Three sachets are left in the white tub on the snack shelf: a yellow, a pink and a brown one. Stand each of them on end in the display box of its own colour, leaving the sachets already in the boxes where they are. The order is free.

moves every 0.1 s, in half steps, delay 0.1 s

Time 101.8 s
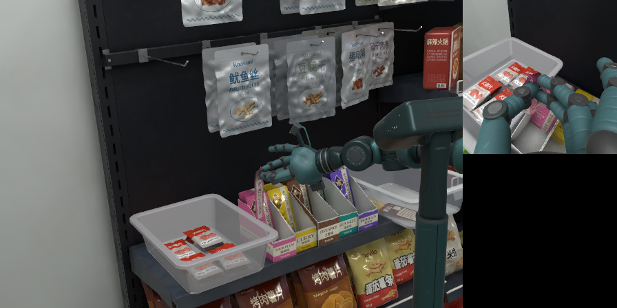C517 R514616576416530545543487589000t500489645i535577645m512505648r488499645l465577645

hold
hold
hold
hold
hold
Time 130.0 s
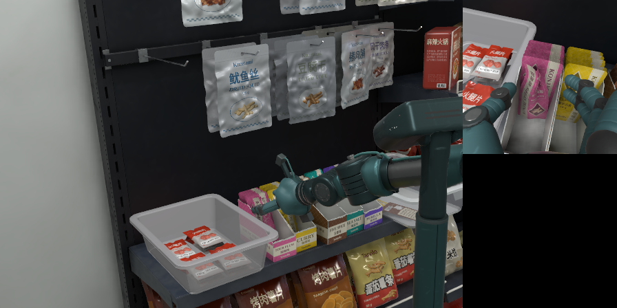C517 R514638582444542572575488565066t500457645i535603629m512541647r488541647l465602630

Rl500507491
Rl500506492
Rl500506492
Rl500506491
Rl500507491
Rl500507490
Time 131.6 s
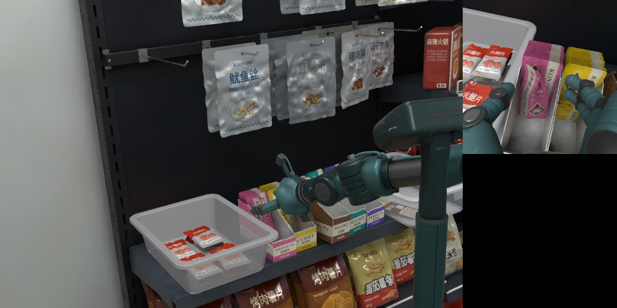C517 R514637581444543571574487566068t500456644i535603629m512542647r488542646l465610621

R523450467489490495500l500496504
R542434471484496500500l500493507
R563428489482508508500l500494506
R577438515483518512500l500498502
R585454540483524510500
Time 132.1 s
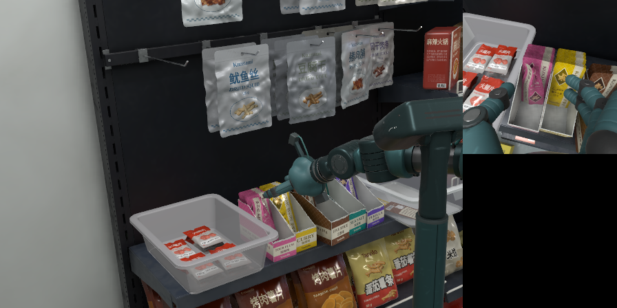C517 R526623577444549567576497565068t500456644i535603629m512542647r488542646l465600631

R585474556484526506500t500503500m500497500r500496500
R589486565486528505500t500507500m500493500r500493500
R590494568489526503500t500510500m500490500r500490500
R590500568491524502500t500512500m500488500r500489500
R593502566494524500500t500512500m500488500r500488500
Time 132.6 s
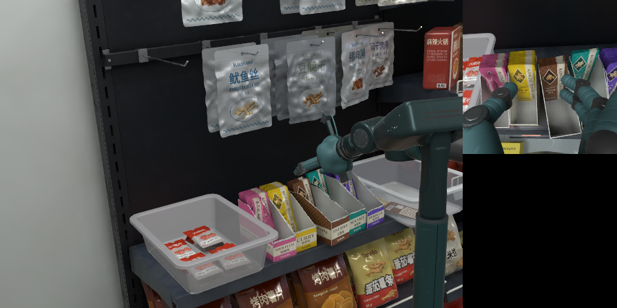C517 R548619592457555572588507547052t500463645i535603629m512533647r488533647l465601631

R594504562494524500500t500512500m500488500r500488500
R597504559494524500500t500512500m500489500r500489500
R599504560491526502500t500511500m500495500r500495500
R600504556491526502500t500506500m500495500r500495500
R598506553489524501500t500501500m500499500r500499500
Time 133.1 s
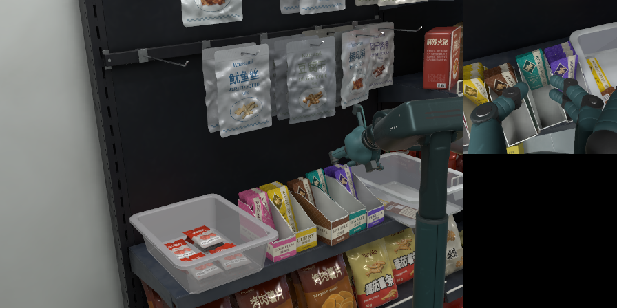C517 R572620607471559575595511528025t500477645i535603629m512520647r488520647l465601631

R595506550485524501500t500504499i500499501m500495499r500496499l500501499
R584510552479526501500t500502500i500500499m500499500r500499500l500502498
R567512554473524501500t500503499i500499500m500498499r500498499l500501499
R548520555467520500500t500502500i500501499m500501500r500500501l500503497
R534526556465518500500t500501500i500504496
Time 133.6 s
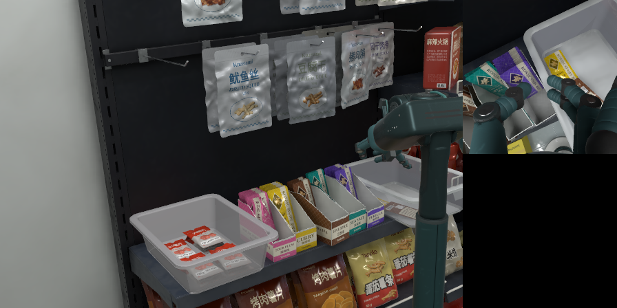C517 R591623619484573567599515507020t500479644i535599632m512517646r488517646l465600631

R523530555464516497500i500504496
R518534552464514497500i500504496
R513538547464512497500i500503498
R511540540464512497500r500500499
R508542533462510497500
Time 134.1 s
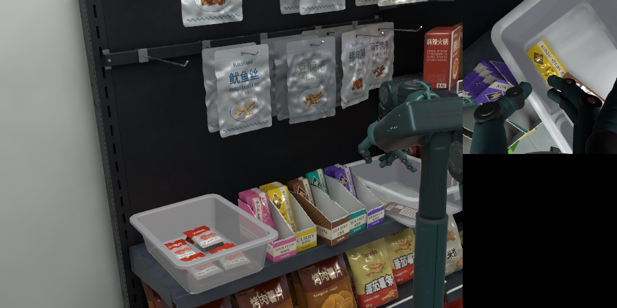C517 R595632631492590543599513491020t500480644i535601630m512518646r488518647l465600631

R506538526466510498500
R501532519472508497500
R500520508482504498500
hold
hold
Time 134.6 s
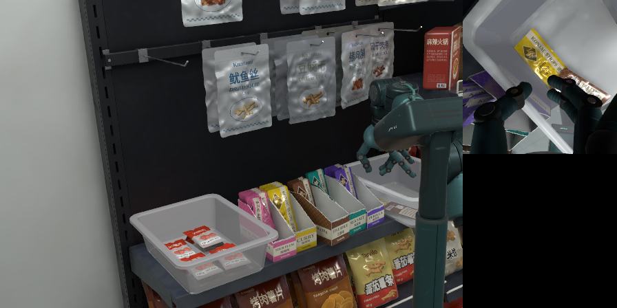C517 R596639634496597524598508483020t500480644i535603629m512518646r488518646l465600631

hold
R496508516505504503500
R492516533509510504500
R491534545507514506500
R488550547503516505500
R492562541499512504500
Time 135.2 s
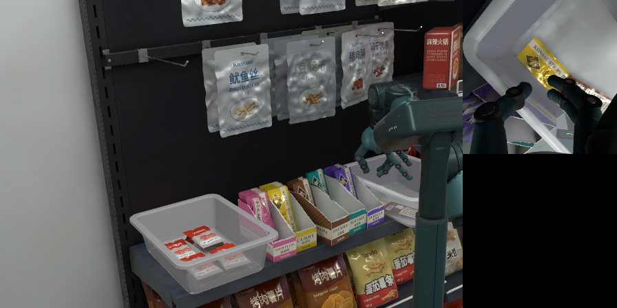C517 R595643641495596528597512477020t500480644i535603629m512518646r488518646l465600631

R492566531496508501500
R497562520492504500500
R497556514488502497500
R498546508486500497500
R497538505486500497500
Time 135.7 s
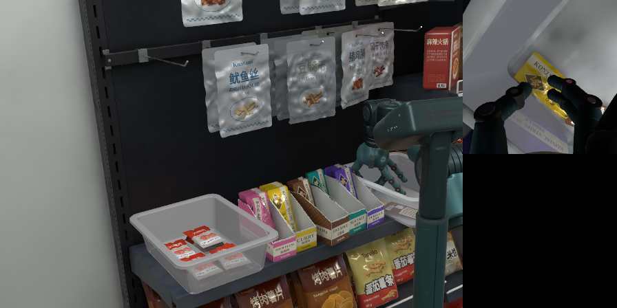C517 R594658647496598522595510471020t500480644i535603629m512518646r488518646l465600631

R501530504484500498500
R499524506484500498500
R501518504486500497500
R500510502490500498500
R503506505496502499500
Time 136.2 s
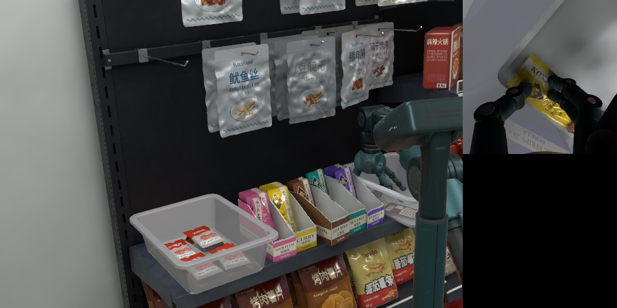C517 R594664647498599510595505470020t500480644i535603629m512518646r488517646l465600631

R508502508498506500500r500501501
R517502515498512500500
R526502521498520501500
R531502526500524502500
R533502527501524502500r500502501
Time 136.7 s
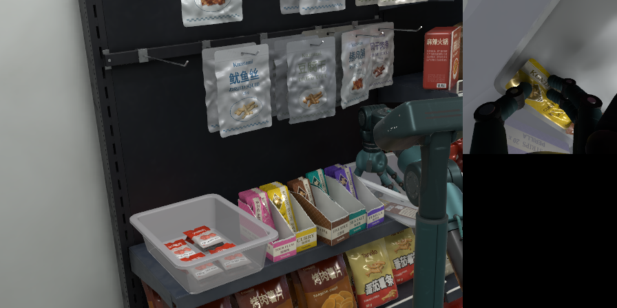C517 R597664650499600508592504461019t500480644i535603629m512518646r488516646l465600631

R530502522504520501500
R521500515506514501500r500503502
R512494509512508501500r500504502
R505486503518504502500
R502480499522500503500r500504501
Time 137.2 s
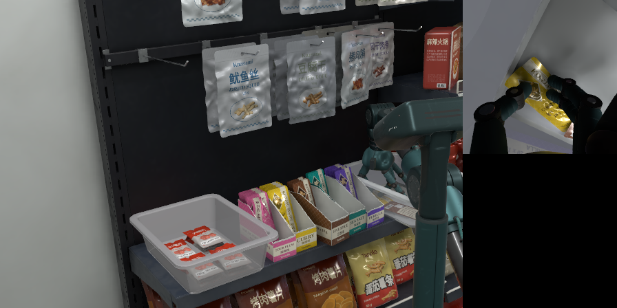C517 R602664654498599513586508450020t500480644i535603629m512518646r488517647l465600631

R501478496522496501500t500499500m500502500
R500482498517486498500t500495500m500505500r500504499
R496490501512474495500t500492500m500508500r500507499
R497496503506466493500t500489500m500511500r500510499
R496496501504464491500t500487500m500512500r500511500
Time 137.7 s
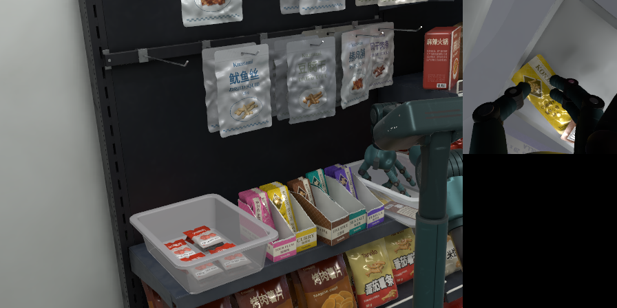C517 R602660655497596526592513462030t500475644i535603629m512523646r488524647l465600631

R497496503504464491500t500487500m500512500r500512500
R495496503504464491500t500487500m500511500r500511500
R498498501502464490500
R496496501502464490500
R496496501504464491500
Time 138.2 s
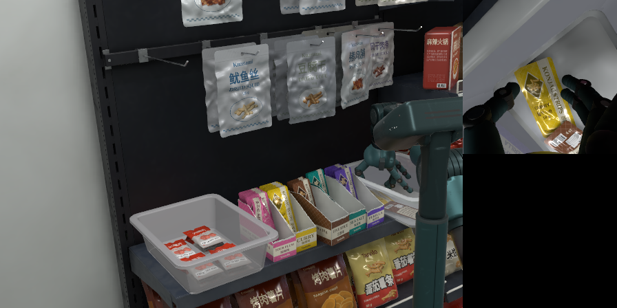C517 R601659655496596528599506492060t500461645i535603629m512539646r488539647l465600631

R498496501504464491500
R498496501504464491500
R497498503504464491500
R496498501504470491500
R498498501502478492500
